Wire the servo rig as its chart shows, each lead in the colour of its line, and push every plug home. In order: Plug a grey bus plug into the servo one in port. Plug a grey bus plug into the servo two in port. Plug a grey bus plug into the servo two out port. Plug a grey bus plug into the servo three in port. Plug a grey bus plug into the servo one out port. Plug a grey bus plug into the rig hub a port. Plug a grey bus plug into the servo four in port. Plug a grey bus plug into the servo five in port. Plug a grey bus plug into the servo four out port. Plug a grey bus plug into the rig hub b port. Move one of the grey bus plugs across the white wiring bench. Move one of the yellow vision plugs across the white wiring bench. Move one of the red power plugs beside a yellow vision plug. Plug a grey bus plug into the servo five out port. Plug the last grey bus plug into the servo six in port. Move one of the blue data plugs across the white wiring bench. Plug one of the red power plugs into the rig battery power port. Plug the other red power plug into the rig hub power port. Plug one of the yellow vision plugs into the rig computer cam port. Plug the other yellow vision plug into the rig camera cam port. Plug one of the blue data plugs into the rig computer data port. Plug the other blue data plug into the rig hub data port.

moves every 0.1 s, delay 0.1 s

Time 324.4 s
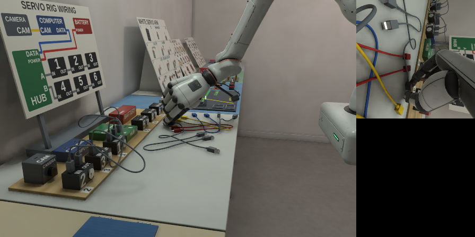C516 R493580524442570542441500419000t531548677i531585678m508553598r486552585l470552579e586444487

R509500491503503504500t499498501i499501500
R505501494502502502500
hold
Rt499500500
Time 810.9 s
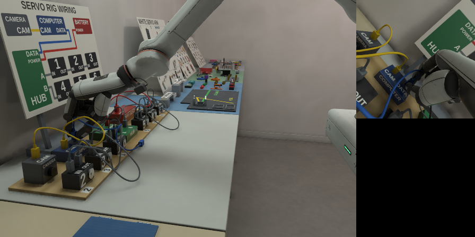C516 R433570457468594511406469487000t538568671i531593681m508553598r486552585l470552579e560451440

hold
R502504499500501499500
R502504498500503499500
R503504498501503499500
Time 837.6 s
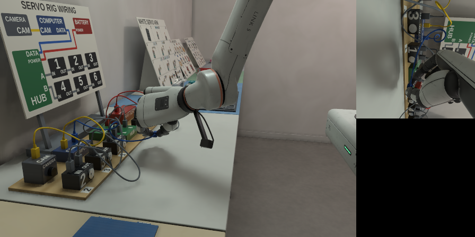C516 R486571466489559580401496489000t531559675i532587678m508553598r486552585l470552579e573436424

R502494507491485499500
R501493507492485498500
R501493507493484497500
R499495508495484497500
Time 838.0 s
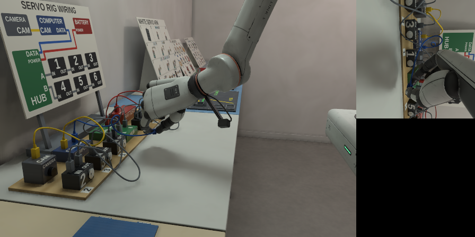C516 R485569468473568568406497467000t531559675i532587678m508553598r486552585l470552579e582431432

R499498509496484499500
R499500510496485502500
R498502510495485505500
R497503510493485506500
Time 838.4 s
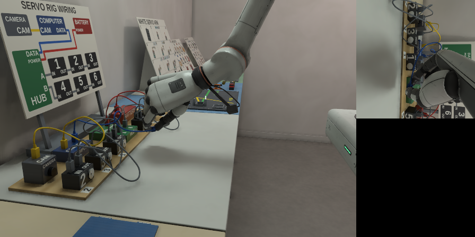C516 R483568471459571557416495446000t531559675i532587678m508553598r486552585l470552579e584431440

R497503511491484506500
R497503511491483504500
R497503511491483502500
R496503510492483501500
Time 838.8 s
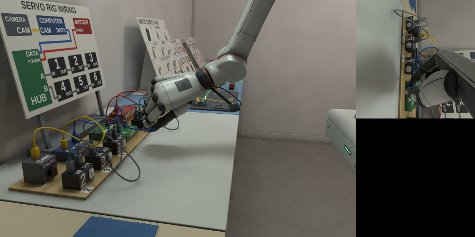C516 R481570473442573536433483428000t531559675i532587678m508553598r486552585l470552579e582436452

R496503509494482500500
R496502509496482498500
R496501508498482497500
R495501507499482496500
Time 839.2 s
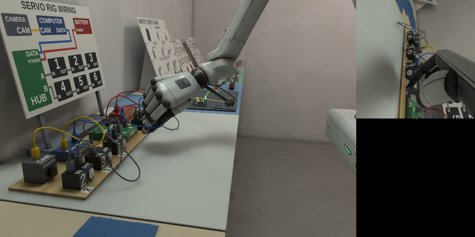C516 R479571476437576515453478414000t531559675i532587678m508553598r486552585l470552579e579443462

R495501506501482494500
R493501506503483494500
R491502505504485494500
R488504504503489495500
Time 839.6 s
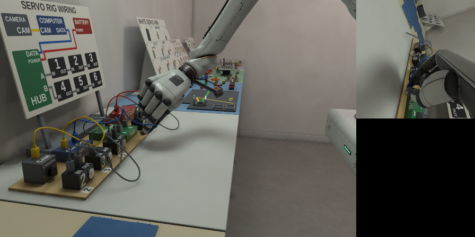C516 R477572477440580502474483405000t531559675i532587678m508553598r486552585l470552579e575448465

R484506504502495497500
R485505503
R491501502
R496498501501501502500
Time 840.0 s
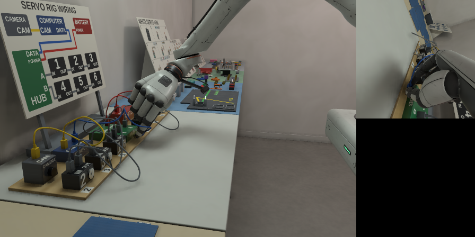C516 R471575479445583498483487402000t531559675i532587678m508553598r486552585l470552579e570455467

R499496500501501504500
R500495499501500506500
R500495500501500506500
R500496500501500506500
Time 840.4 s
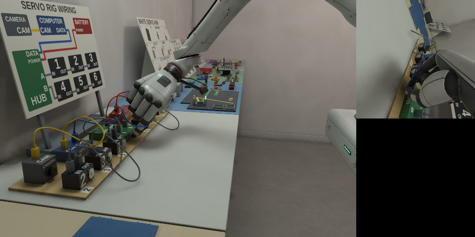C516 R469574479440580500483487402000t532559675i532587678m508553598r486552585l470552579e571454467

R499496500501500506500
R499497500501500506500
R499496501502500506500
R499496501502500506500
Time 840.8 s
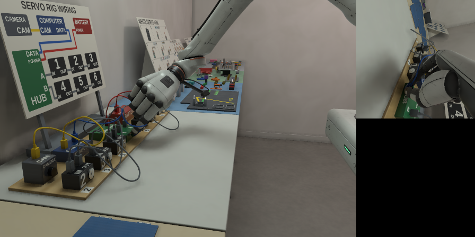C516 R469572479433575501485487402000t533559675i532587678m508553598r486552585l470552579e572453467

R498496501501500506500
R498497500501500506500
R499497500501500506500
R499497500501500506500
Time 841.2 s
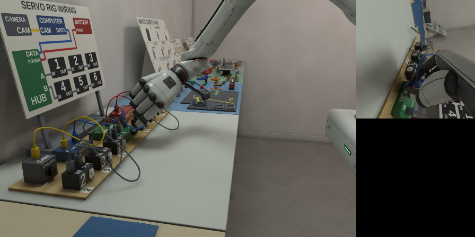C516 R468571479427569502486488402000t533559675i532587678m508553598r486552585l470552579e572453467

R498497500501500506500
R498498500501500504500
hold
R501499499
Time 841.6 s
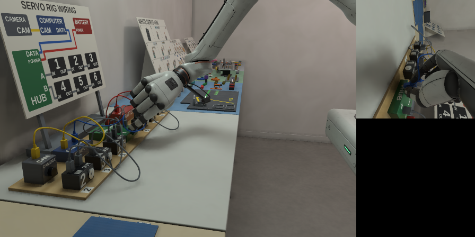C516 R467570480423564503486488402000t534560675i532587678m508553598r486552585l470552579e572453468

R505498498
R506498498
R504499499500500501500
hold
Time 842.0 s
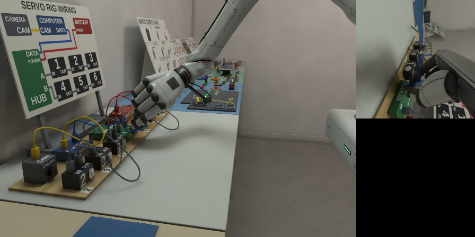C516 R468569479423564503486488402000t533559675i532587678m508553598r486552585l470552579e573452467

hold
hold
hold
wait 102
R504484499
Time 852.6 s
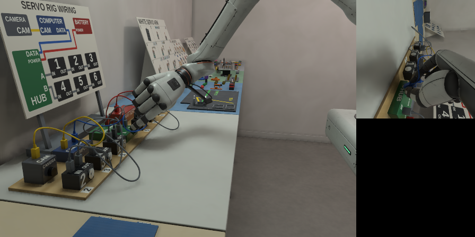C516 R468570479423563503486488402000t533559675i531587678m508553598r486552585l470552579e573452467

R507470498500502500500
R507465498499508499500
R504469498498514498500
R499474498499517498500
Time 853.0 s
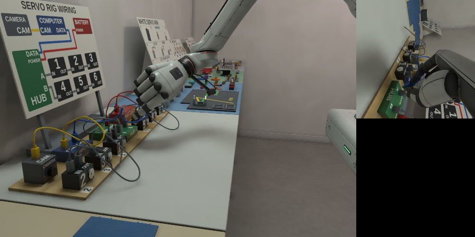C516 R470558479424564509478487403000t533559675i531587678m508553598r486552585l470552579e581441461

R497480498499517499500
R497483499499518499500
R497482499499518499500
R496481499499518498500
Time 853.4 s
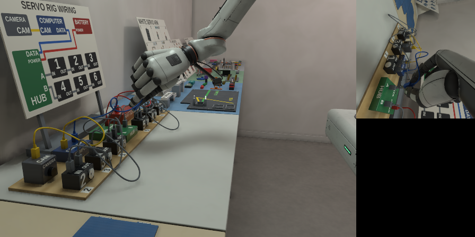C516 R469551480429566525455486412000t533559675i531587678m508553598r486552585l470552579e585435453

R495481500499518498500
R492483501498518498500
R489485502497518498500
R485487503497518498500
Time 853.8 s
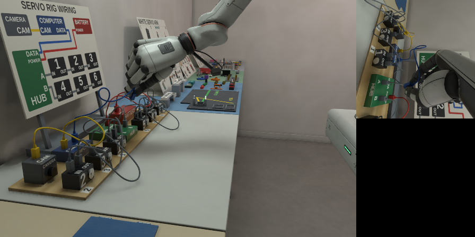C516 R466543481443570543430485430000t533559675i531587678m508553598r486552585l470552579e590428443

R483490504496517498500
R481491505495517498500
R481491506494516498500
R481491505493516498500
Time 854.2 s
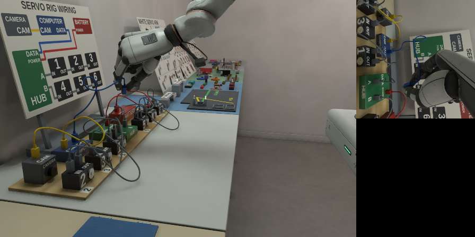C516 R459539484459576550414484452000t533559675i531587678m508553598r486552585l470552579e588429439

R481491506493516498500
R482491507492515498500
R484491507491514498500
R487491507493511499500
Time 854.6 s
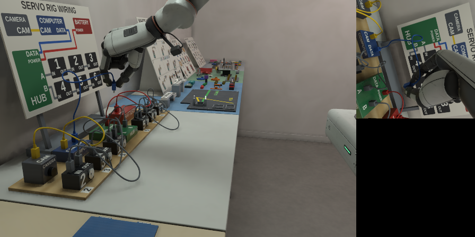C516 R452537486474584548404484476000t533559675i531587678m508553598r486552585l470552579e582432439

R491494505495507500500
R493494505495505500500
R493495505495505499500
R493495505495505499500
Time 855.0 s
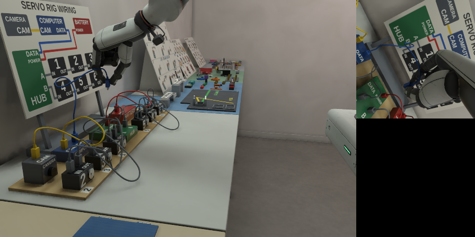C516 R449536487481588543402484488000t533559675i531587678m508553598r486552585l470552579e580433439

R491494506493507500500
R489494507491510500500
R490495506492508500500
R493496504494506500500
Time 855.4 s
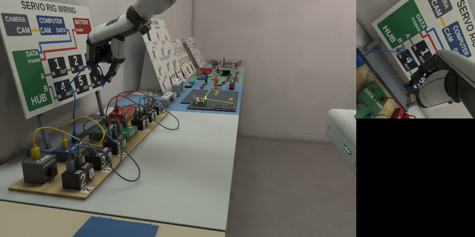C516 R444534489487593534401486503000t533559675i531587678m508553598r486552585l470552579e575437441

R498497502497503500500
hold
hold
hold
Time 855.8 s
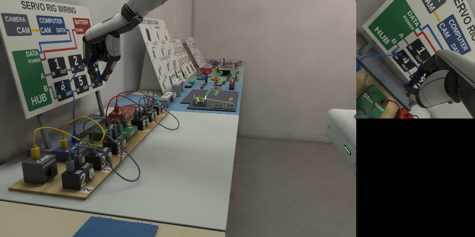C516 R443534489489595530401486507000t533559675i531587678m508553598r486552585l470552579e574438441

R501503500e499505500
R501509500e499511500
R501517500e499518501
R501522500e499522501
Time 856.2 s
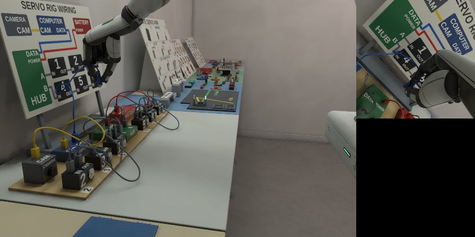C516 R443536489489595530401486507000t533559675i531587678m508553598r486552585l470552579e574440441

R501527500e498524501
R501523500e498523501
R501521500e499522500
R501518500e500521500
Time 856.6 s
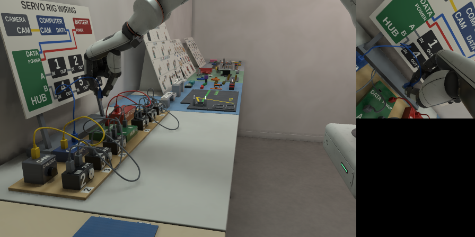C516 R442548489489595530401486507000t533559675i531587678m508553598r486552585l470552579e574452442

R501518499e500521500
R501520499e499522500
R501520500e499522501
R501520500e499521501
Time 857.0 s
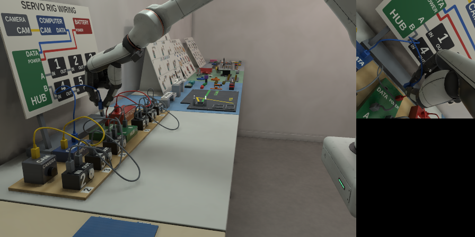C516 R442556489489595530401486507000t533559675i531587678m508553598r486552585l470552579e574459441

R501518500e500520501
R501514500e501519500
R501506500e501513500
R501500500
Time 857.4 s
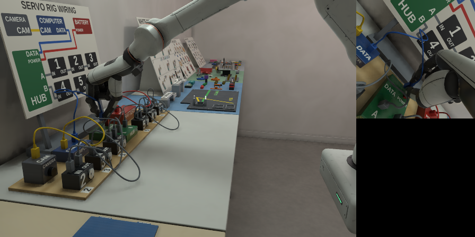C516 R442564489489595530401486507000t533559675i531587678m508553598r486552585l470552579e574468441

hold
R501500500499500500500
hold
hold
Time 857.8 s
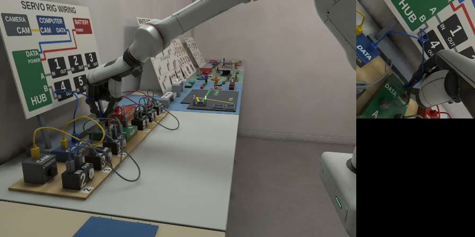C516 R442565489489595530401486507000t533559675i531587678m508553598r486552585l470552579e574469441

R501501499
R501504498501500500500
R501506497502501499500
R501506496502501499500
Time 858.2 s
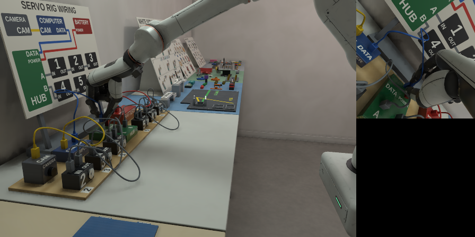C516 R443566489489595531401486507000t533559675i531587678m508553598r486552585l470552579e574469441

R501504495
R500501493
R499499492
R499499490
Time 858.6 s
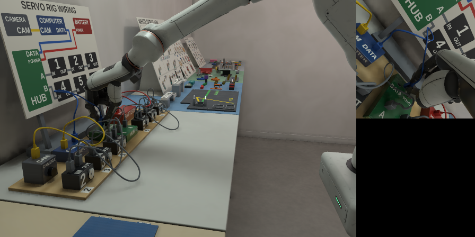C516 R442568486490594532401487508000t533559675i531587678m508553598r486552585l470552579e573469440

R500499493
R501499497
hold
hold
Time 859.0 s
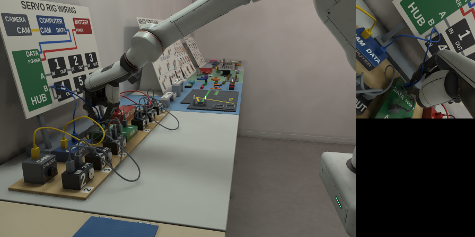C516 R442568484490594532401487508000t533559675i531587678m508553598r486552585l470552579e573469439

hold
R501500500502500502500
R501501499503500503500
hold
R501500499
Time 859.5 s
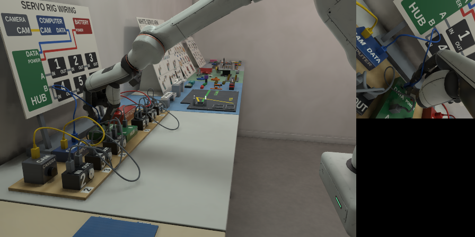C516 R442568484488593534401484507000t533559675i531587678m508553598r486552585l470552579e574468439

R500501500
R501502500
R501502500
R501502500
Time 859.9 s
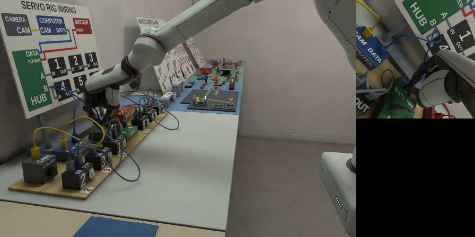C516 R442569484488593534402484507000t533560675i532587678m508553598r486552585l470552579e574468438

R501503500
R501503500
hold
hold
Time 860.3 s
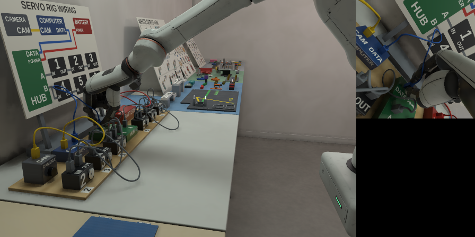C516 R442569484487593534402484507000t532560675i531587678m508553598r486552585l470552579e573469439

hold
R502503500
R502504499500501500500
R502505499500502500500
R503506499500502499500
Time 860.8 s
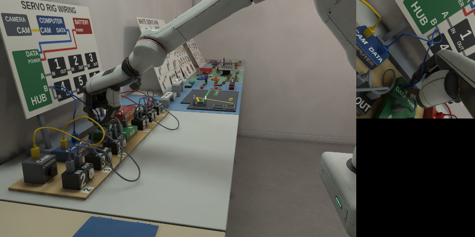C516 R442569483487593534402483508000t532560675i531587678m508553598r486552585l470552579e573469438

hold
hold
hold
R502507499
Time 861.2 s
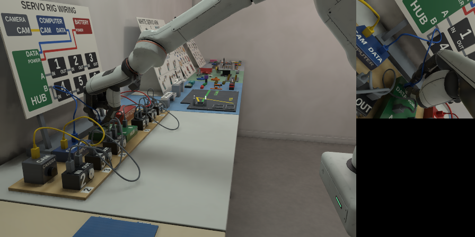C516 R442570483488593534402484510000t532560675i531587678m508553598r486552585l470552579e573469438

R502508498
R502508498
R502508498
hold
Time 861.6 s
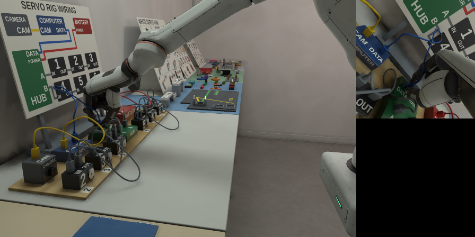C516 R442570483488593535402484510000t532560675i531587678m508553598r486552585l470552579e573469438

R502508499
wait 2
R502509499
R502510499
R502510499
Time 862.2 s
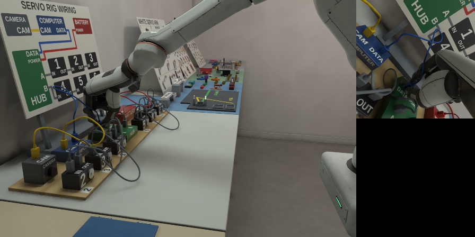C516 R442571483488593535402484510000t532560675i531587678m508553598r486552585l470552579e573469438

R502508499
hold
hold
hold
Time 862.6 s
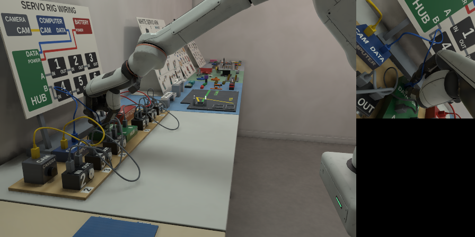C516 R442571483488593535402484510000t531560675i531587678m508553598r486552585l470552579e573469438

R502504499
R503500499
hold
R502500499
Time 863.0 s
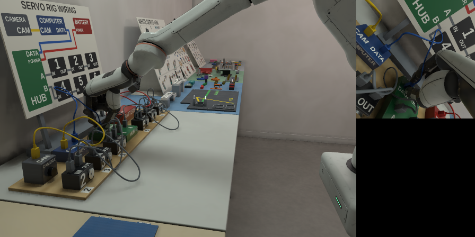C516 R442571483488593534402484510000t532560675i531588678m508553598r486552585l470552579e573469438

hold
hold
Rt501490502i500505500
Rt502483504
Rt503478504i500505500
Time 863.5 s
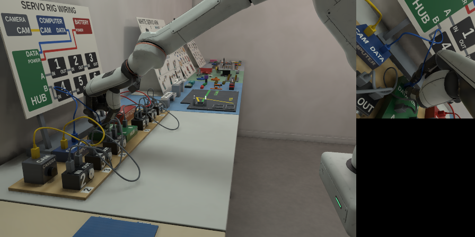C516 R442571483489593535402484510000t532557676i531590678m508553598r486552585l470552579e573469438

Rt502483503i500504500
R502503500t502489502i501500500
Rt501497501i500498500
Rt501504500
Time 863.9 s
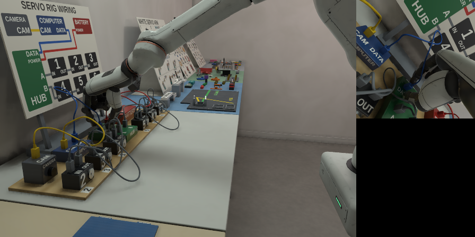C516 R442570483488593535402484509006t533546678i532593678m508553598r486552585l470552579e573469438

Rt502511498
Rt502517495
Rt502517495i500499500
Rt501511496
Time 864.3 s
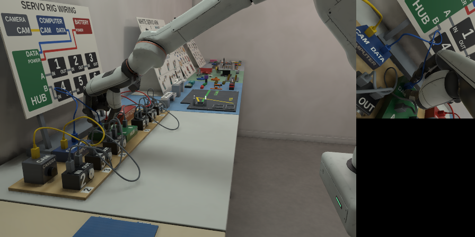C516 R443571483489593534402485510000t534559675i531592678m508553598r486552585l470552579e573469438

Rt500503498i500498500
Rt498489502i500503500
Rt498481504i500506500
Rt498477505
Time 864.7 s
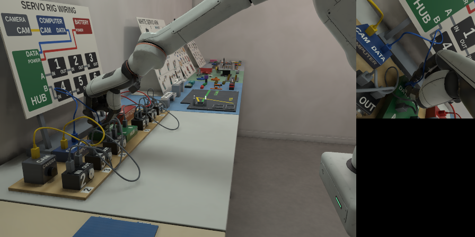C516 R442571483489593534402485509000t533558674i531593679m508553598r486552585l470552579e573469438

Rt499474505i500503500
Rt501474503i500499500
Rt503477502i500498500
Rt505485501
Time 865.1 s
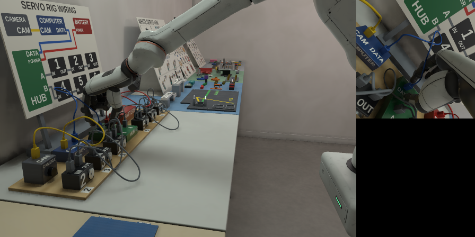C516 R442570483488593535402484509016t530538678i531597679m508553598r486552585l470552579e573469438

Rt507495501
Rt507498501
Rt506497501
Rt505496501
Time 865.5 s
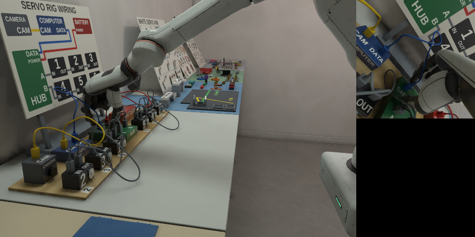C516 R442570483489593535402485509016t531537679i531596679m508553598r486552585l470552579e573469438

Rt504496501
Rt503496501
R502503501t502496501
R502491501501501501500t501496500
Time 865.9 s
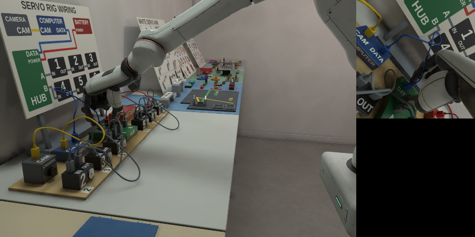C516 R442570483489593534402485509015t531538679i531596679m508553598r486552585l470552579e573469438

R501475502t500496500
R501457502501501501500t500497500
R502448502t502499501i499500500
R505451500t503499501i499501500
